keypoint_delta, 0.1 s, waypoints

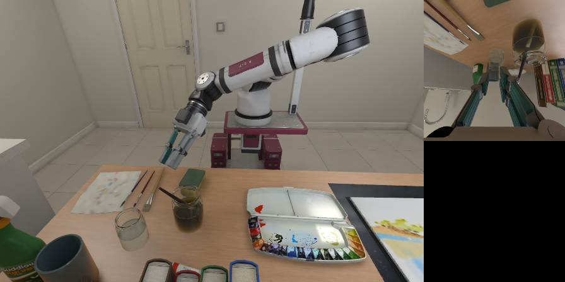R -130 316 475, -47 62 -62, 82 5 -57, 22. Camera 1218, -2 49 87, 100 4 0

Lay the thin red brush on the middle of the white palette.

R457508538524517494530517504
